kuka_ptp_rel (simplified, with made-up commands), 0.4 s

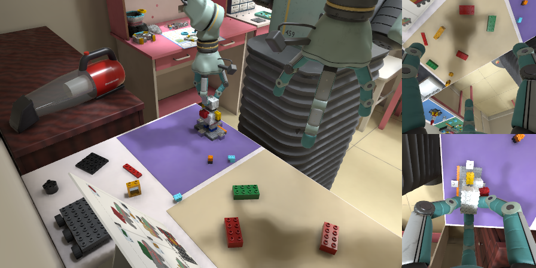R joints 110 26 -117 124 -105 71 -87, 387 -76 116, 0 9 -100, 94 -34 -3, 20, tips 0 -20 145, 17 11 145, -12 7 144. L joints 122 53 -100 96 -116 129 -93, 471 324 321, 0 0 -100, 0 -100 0, 142, tips 0 82 147, 71 -41 147, -71 -41 147. Torso joints 299. Base. Camera 860 542 577, -47 -64 -61, -82 57 2

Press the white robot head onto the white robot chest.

R: PTP_REL {A1 -0.27, A2 -0.10, A3 -0.20, A4 0.07, A5 -0.30, A6 -0.17, A7 -0.21}
R: GRIP(5.2)
